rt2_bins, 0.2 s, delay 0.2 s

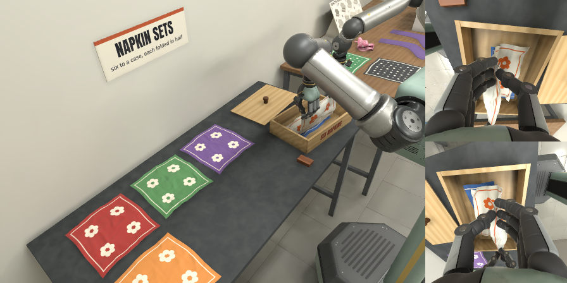R 480 -118 163, 0 0 -100, -100 0 0, 0, tips 0 -9 144, 23 6 146, 0 8 146, -23 6 145. L 483 68 137, 0 -1 -100, 100 0 0, 0, tips 0 8 144, 23 -6 146, 0 -10 146, -23 -6 145. Base. Camera -154 1029 934, 63 -44 -64, -63 -77 -9

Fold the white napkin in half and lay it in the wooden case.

0 120 128 123 128 128 128 255 128 128 128 128 128 128 128 128 128 128 128 128 120 128 123 128 128 128 255 128 128 128 128 128 128 128 128 128 128 128 128 128 128 128
